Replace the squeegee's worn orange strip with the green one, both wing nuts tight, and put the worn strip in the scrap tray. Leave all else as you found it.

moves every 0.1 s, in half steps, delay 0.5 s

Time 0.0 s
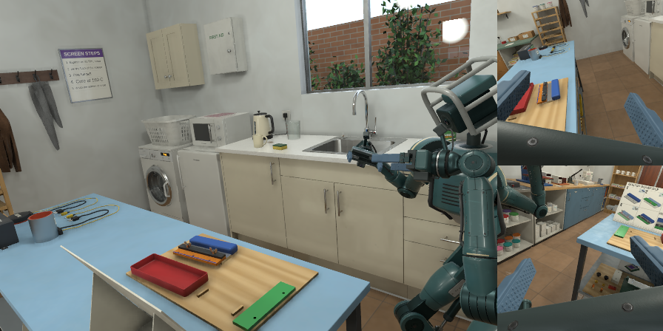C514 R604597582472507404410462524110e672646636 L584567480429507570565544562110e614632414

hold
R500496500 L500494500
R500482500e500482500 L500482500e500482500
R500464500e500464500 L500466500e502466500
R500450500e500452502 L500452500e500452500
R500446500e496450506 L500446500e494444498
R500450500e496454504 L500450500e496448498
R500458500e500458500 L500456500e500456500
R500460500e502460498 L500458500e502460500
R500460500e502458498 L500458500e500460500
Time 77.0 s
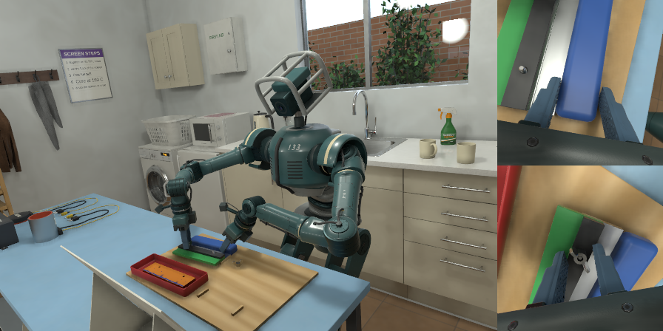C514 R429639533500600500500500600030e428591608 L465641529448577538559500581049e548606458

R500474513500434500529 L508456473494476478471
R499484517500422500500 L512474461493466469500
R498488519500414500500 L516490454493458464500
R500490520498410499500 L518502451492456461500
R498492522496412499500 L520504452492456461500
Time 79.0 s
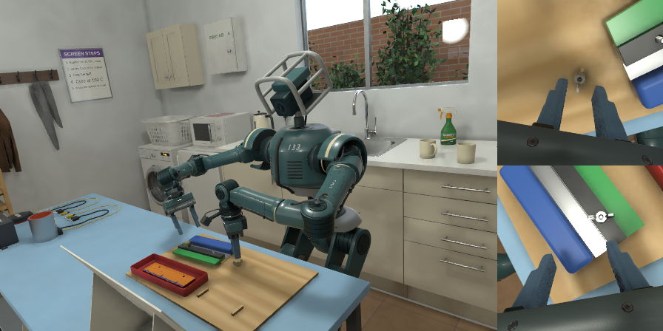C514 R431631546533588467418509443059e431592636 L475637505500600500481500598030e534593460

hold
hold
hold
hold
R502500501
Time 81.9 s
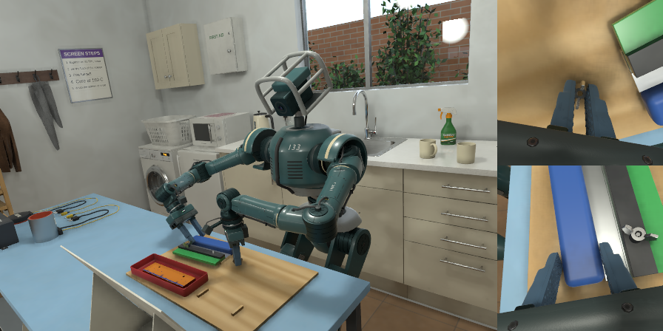C514 R437641547552578464444500417045e433600637 L475643504500600500480500598013e535596460

L433494547500504500500e440470544
L446500536
L462500526
L479500514
hold
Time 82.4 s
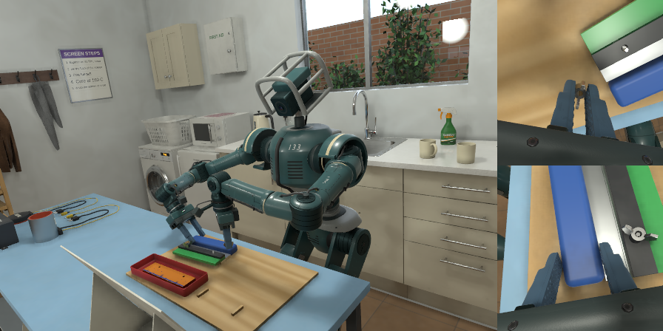C514 R437641547552578464444500417044e433600637 L467631510500600500481500598013e527589463

hold
hold
hold
L490516497500502500500
L482528496
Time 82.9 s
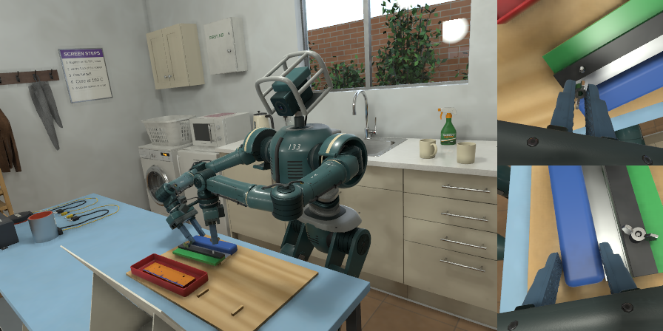C514 R437641547552578464444500417044e433600637 L457630518500600500483500599013e516584472

L485532496
L491524498
L496518499500502500500
L497514500500508500500
L497508500500518500500
L498504499500528500500
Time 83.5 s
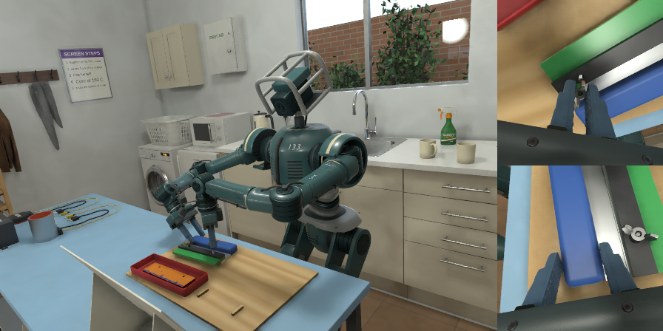C514 R437641547552578464444500417044e433600637 L455634518500600500484500599013e515585473

L498502499500534500500
L498502499500536500500
L497500500500534500500
L500500500500534500500
L500502500500532500500
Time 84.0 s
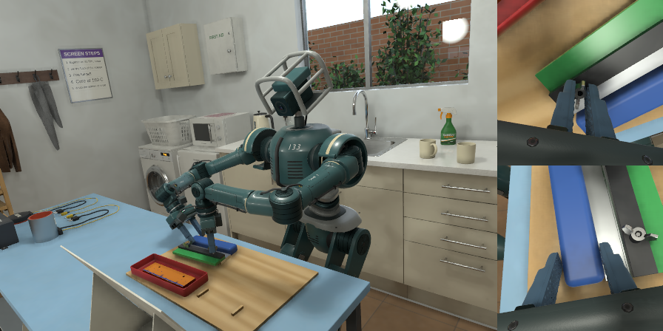C514 R437641547552578464444500417044e433600637 L454638517500600500493500600013e515587474

L498504499500530500500
L498502499501520498500
hold
hold
hold
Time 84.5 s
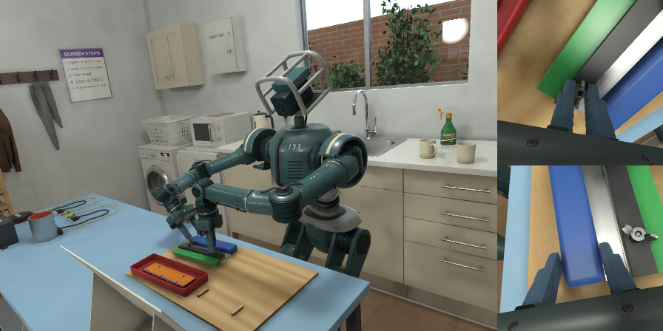C514 R437641547552578464444500417044e433600637 L454638517500600500524500597013e515587473

L498500499500500500537
hold
hold
hold
hold
hold
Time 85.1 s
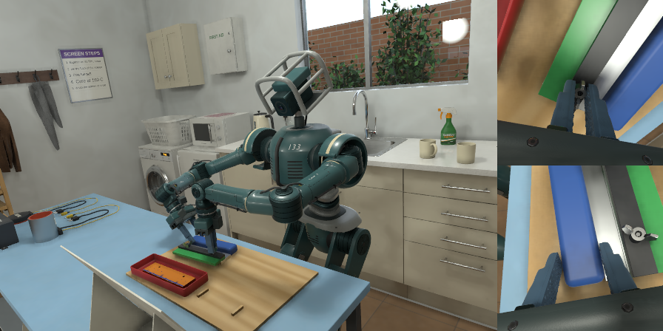C514 R437641547552578464444500417044e433600637 L454638518500600500535500594013e515586473

hold
hold
L502496507
L506488518
L497486526500496500500
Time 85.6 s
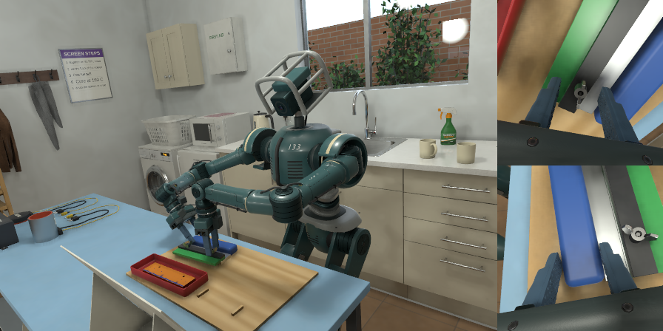C514 R437641547552578464444500417044e433600637 L454638517500600500535500594049e515586473

L476492527500490500500
L470498532500486500500
L484500543500484500500
L508502542500484500500
L528502529500484500500
L541502509500484500500
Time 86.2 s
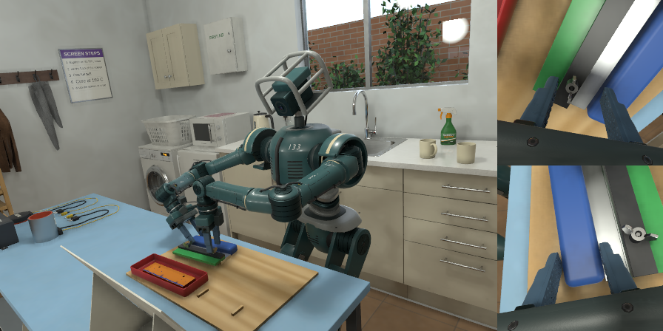C514 R437641547552578464444500417044e433600637 L455636520500600500534500594050e514586474

L546502490500484500500
L537502476501484498500
L518502458501484498500
L490502454501484498500
L468502463500484500500
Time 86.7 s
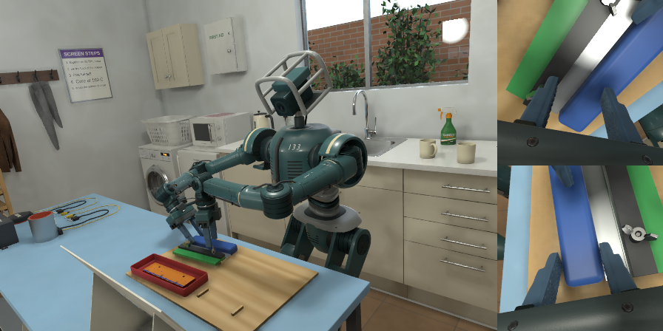C514 R437641547552577465444500417045e433600637 L454636529500600500521500598050e510586480

L450502479500482500500
L444500494500482500500
L450500515500484500500
L466502537500486500500
L488502544499486502500
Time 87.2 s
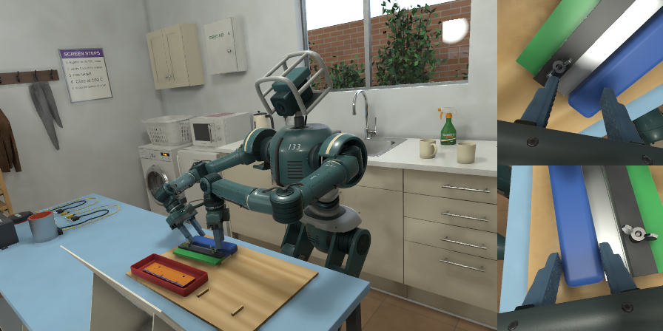C514 R437641547553577465444500417045e433600637 L460636523500600500507500600049e516587473

L512502543499484502500
L532502530500484500500
L543502513500484500500
L542502495501484498500
L535502472501484498500
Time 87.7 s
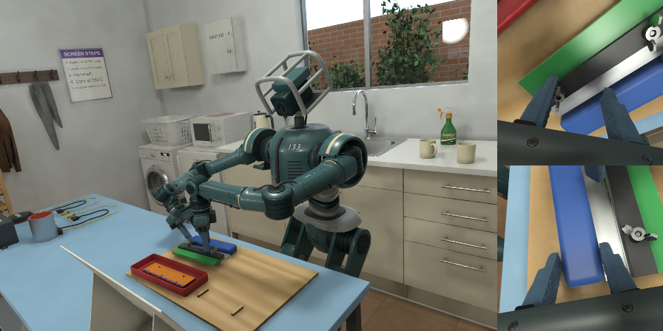C514 R437641546552577464443500418045e433600637 L449636523500600500492500600050e510586480

L512502456501484498500
L486502453500484500500
L465500460498484499500
L454500471498484499500
L448500492500484500500
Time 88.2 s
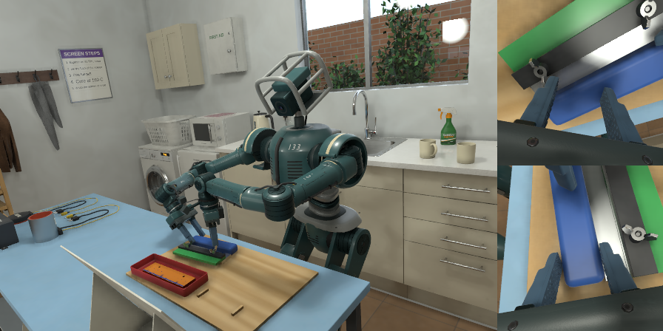C514 R437641547553577465444500417044e433600637 L456636529499600500478500598050e511587478

L449500516499484502500
L467500535499484502500
L494502543499484502500
L517502544502484501500
L532502533502486501500
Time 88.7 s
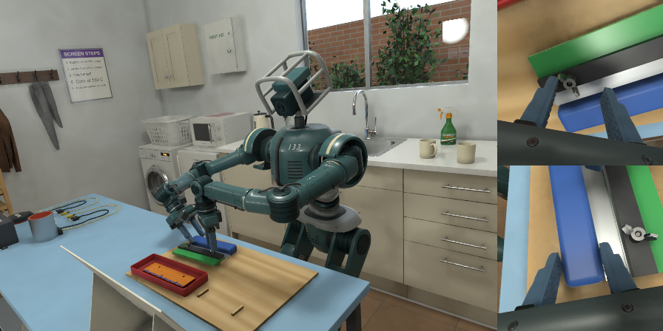C514 R437641546552577464443500418045e433600637 L452636520500600500465500594050e513587476

L539502512501486498500
L543502488501484498500
L530502468500484500500
L507502455500484500500
L485502450500482497500
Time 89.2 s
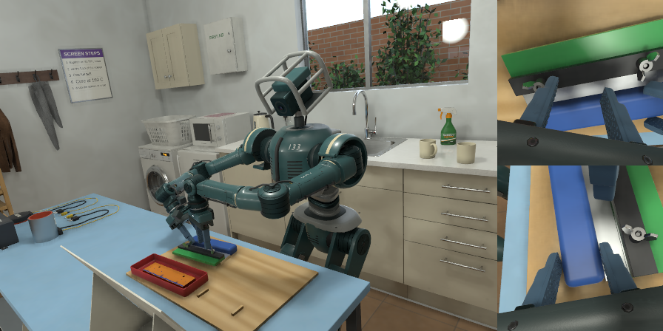C514 R437641546552577464444500417045e433600637 L447636527500600500451500587050e508586483

L467502454500482497500
L455500470500484500500
L447500494499486502500
L457500519499486502500
L476500537499484502500
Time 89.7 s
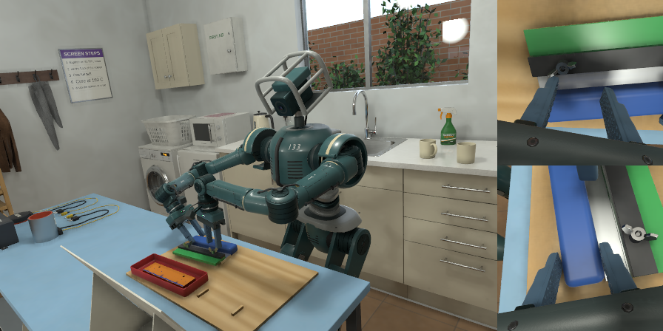C514 R437641546553577464444500417044e433600637 L455636524499600500440499580049e513588476

L495500545502484501500
L514502544500484500500
L531502529500484500500e507518495
L543502511500484500500e517516478
L540502485500484500500e526512467
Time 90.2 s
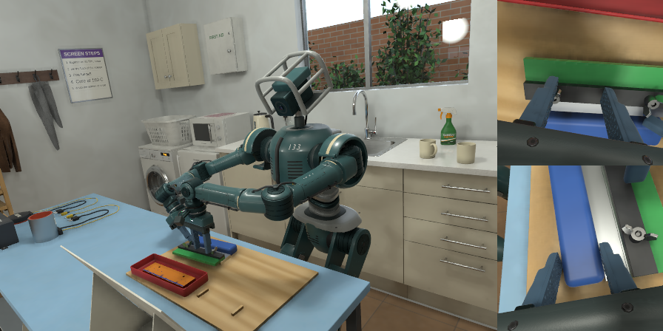C514 R437641546552577464443500418044e433600637 L445637519500600500429500570050e509587481

L527502463500484500500
L508502451501486498500
L490502451
L472502461
L458500472
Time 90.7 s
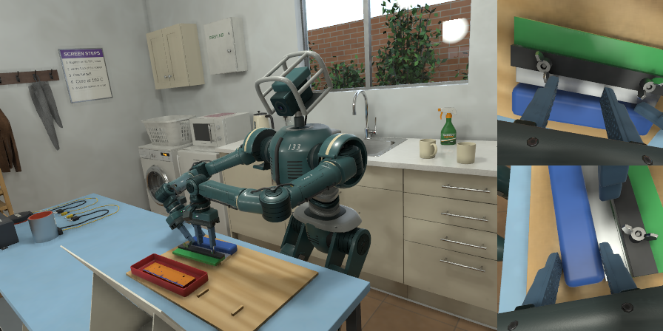C514 R437641546552577464444500417044e433600637 L449637527499600500419499559049e509589481

L467500487
L495500493
L524502501
L545502510
L542502515
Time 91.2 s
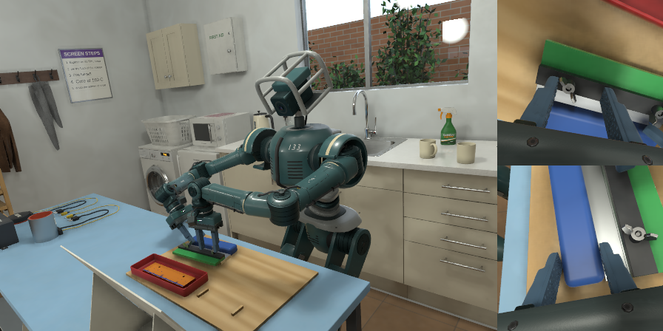C514 R437641546553577464443500418045e433600637 L450637517500600501414500552050e513589476

L523500510
hold
hold
hold
hold
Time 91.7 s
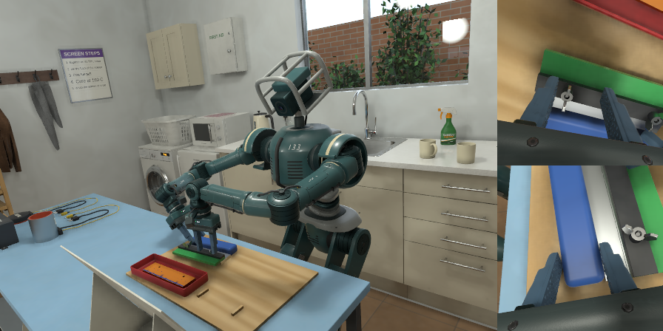C514 R437641546552577464443500418044e433600637 L451637516500600500415499552050e514589475

hold
hold
L497502500
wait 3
L500508497500506500480
L500516497500510500460
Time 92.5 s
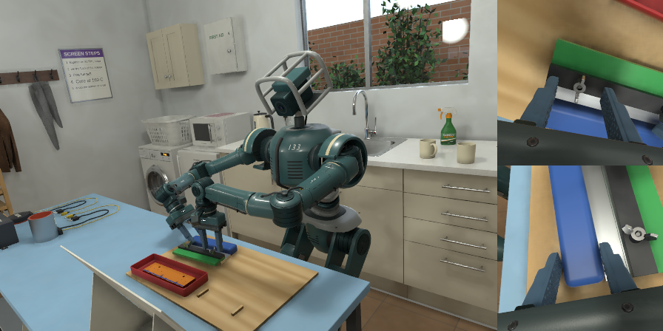C514 R437641546552577464443500418044e433600637 L454637518500600500414500552050e515590474

L500514497498506499460
L498506499500502500464
hold
L500502500500500500500
hold
L499502502500506500500
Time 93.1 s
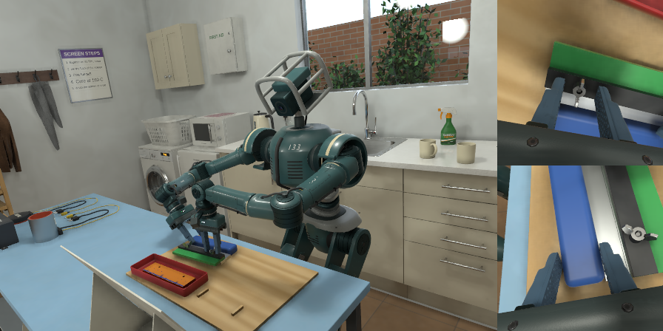C514 R437641546552577464443500418044e433600637 L454639517500600500417500556032e515590474

L497502500500538500500
L497502500500572500500
L497502500500588500500
L497502500500592500500
L497502500500594500500
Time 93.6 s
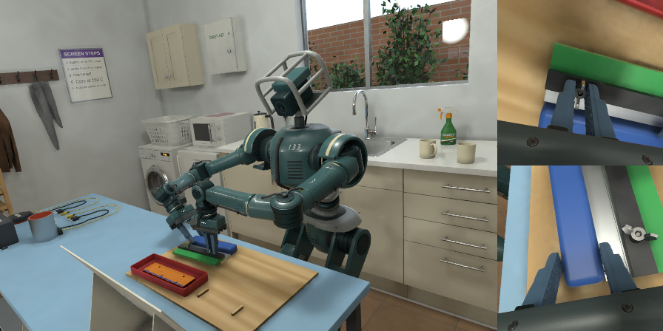C514 R437641546552577464443500418044e433600637 L454639517500600500417500556013e516590474

L497502500500594500500
L497502500498592499500
L497502500498594499500
L498502499500592500500
L498502499500592500500
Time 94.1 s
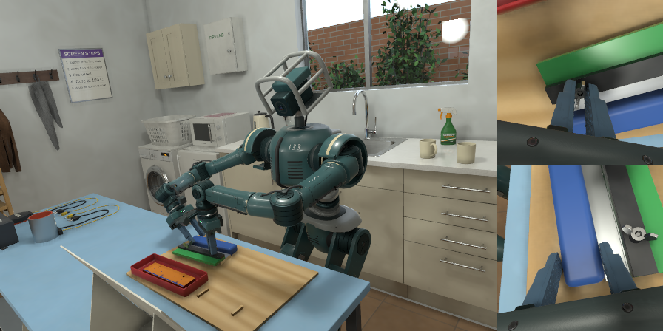C514 R437641546552577464443500418044e433600637 L454639517500600500469500595013e515589473

L498502499500594500500
L498502499498594499500
L498500499498592499500
L497500498500594500500
L497500498500594500500
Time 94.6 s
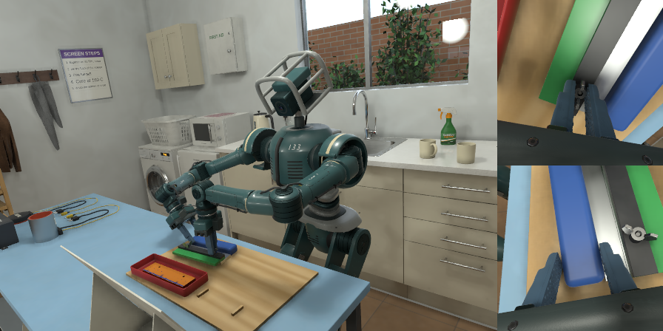C514 R437641546552577464443500418044e433600637 L454639517500600500549500587013e515586473

L497500498500594500500
L498500499500596500500
L498500499500594500500
L498502499500574500500
L498502499499552502500
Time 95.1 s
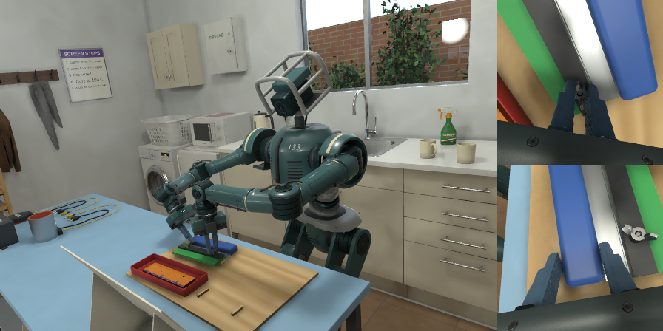C514 R437641546552577464443500418044e433600637 L454639517500600500597500523012e515584473

R498500499500500500500 L500500500500494500500
hold
hold
R500500500
hold
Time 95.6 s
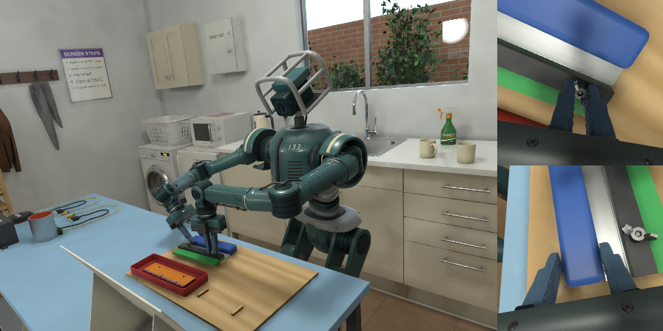C514 R437641546552577463443500418044e433600637 L454639517500600500589500455013e515583473

R500500500500500500514 L499500502500500500518
hold
hold
hold
R500498500 L501498498500498500500
R500482500 L501482498500486500500
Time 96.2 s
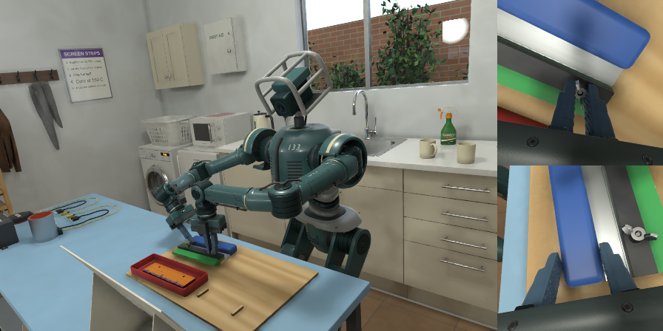C514 R437641546552577463443500418045e433600637 L454639517500600500592500460014e515583473

R497460500 L504462498502470501500
R489442501502506501500 L516452492508452503500
R474434500503510502540 L534452483513440503540
R448432502508520506540 L544454476518434504540
R422434502510528510540 L546456477518432506540
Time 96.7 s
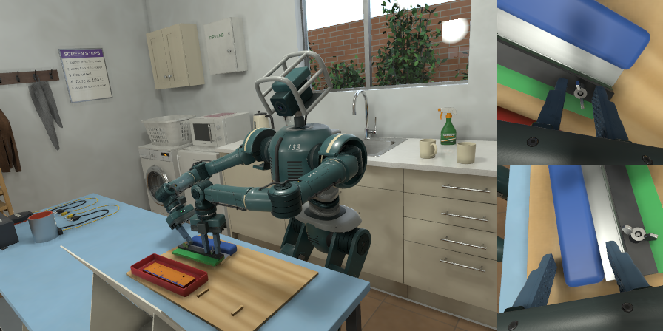C514 R437640546552577463443500418058e433600637 L454639517501600500592500461030e515583473

R411434504511534511540 L546458477518432506540
R415436505511532511540 L545458475518432506540
R431450504510526510540 L545458475519432505540
R449464503507520508538 L545458475519434505540
R472482501 L539462477516440505534
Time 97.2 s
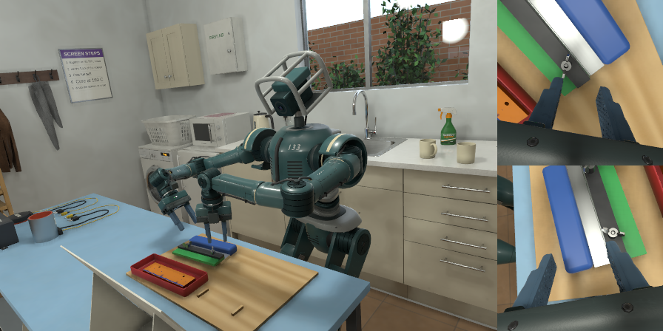C514 R429625547546580461434501425058e431594637 L461627513495599509600504509044e522580465

R489494501502504501500 L533468480513450503500
L520480488509470502500
hold
R500500500 L500500500500498500500
hold
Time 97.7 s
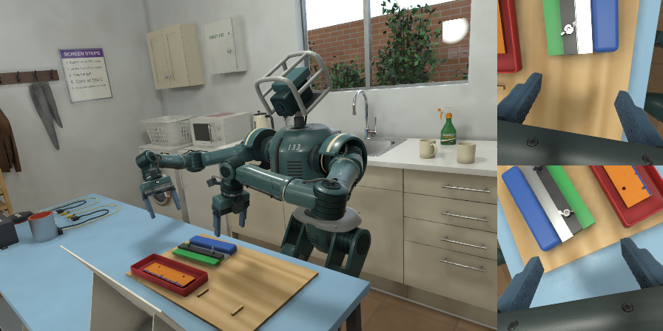C514 R411611548529586459419500442094e429586634 L473616507481596518576503564089e541579454

hold
hold
hold
hold
hold
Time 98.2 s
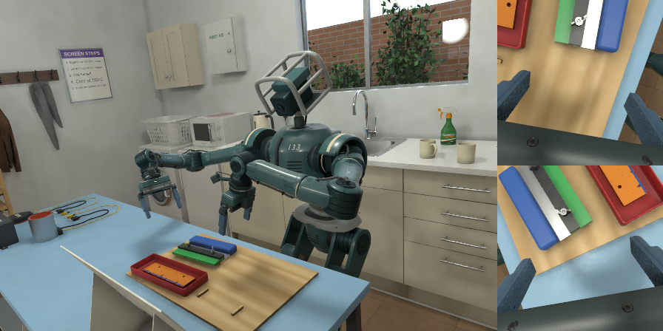C514 R410611548529587459418500442110e429585633 L476612505476595519563500578110e548578451

hold
hold
hold
hold
hold
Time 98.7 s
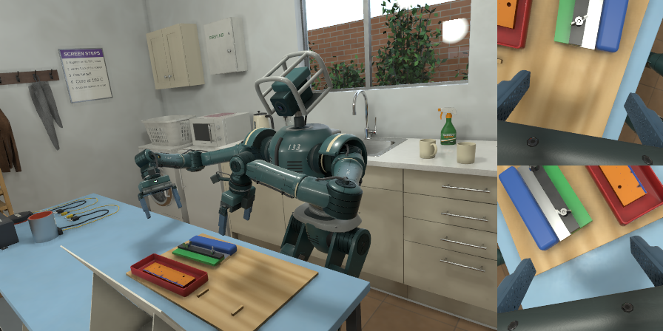C514 R410611548529586459418500442110e429585633 L476612505477595519563500578110e548578451

hold
hold
hold
hold
hold
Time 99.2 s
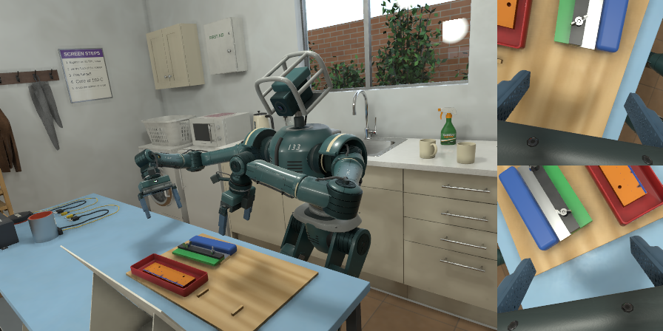C514 R410611548529586459418500442110e429585633 L476612505477595519563500578110e548578451

done
